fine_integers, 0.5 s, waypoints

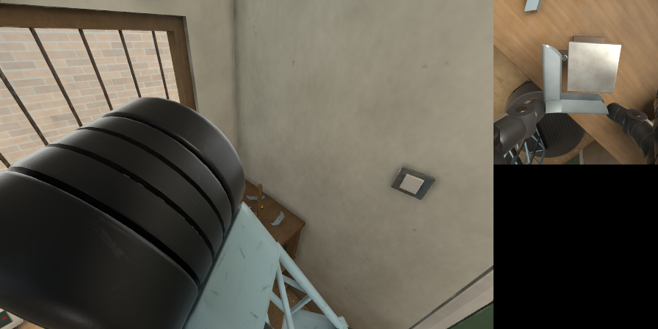R 315 424 93, 0 -1 -100, 96 -28 0, 71, tips 0 -48 176, 30 102 174, 0 47 178, -30 95 176. Base. Head -12 33. Camera 28 186 841, 82 -18 -55, -21 -98 0
31462,42429,9291,25071,18782,-175,7092,0,-4770,17577,3034,10184,17405,0,4652,17811,-3034,9475,17610,0,0,0,-2114,5842

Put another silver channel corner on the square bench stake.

31556,42219,8124,25126,18858,-81,5607,0,-3937,17462,3034,10770,16951,0,3371,17664,-3034,9452,17619,1,1,4,-2123,5842
